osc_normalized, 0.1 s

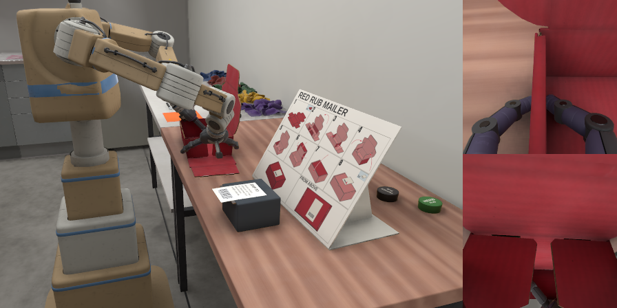R 404 -102 25, 3 72 -69, -100 5 0, 126, tips 0 -94 133, 0 94 134. L 455 119 19, 68 -3 -73, -5 -100 0, 5, tips 0 12 145, 0 -10 146. Base. Camera 95 -1381 502, 27 90 -35, 96 -29 0

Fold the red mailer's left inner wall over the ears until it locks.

[0.000, 0.000, 0.000, 0.000, 0.000, 0.000, -1.00, 0.000, 0.000, 0.000, 0.000, 0.000, 0.000, 0.000, 0.001, -0.002, 0.000, 0.000, 0.000, 1.00, 0.000, 0.000, 0.000, 0.000, 0.000, 0.000, 0.000, 0.000, 0.000]
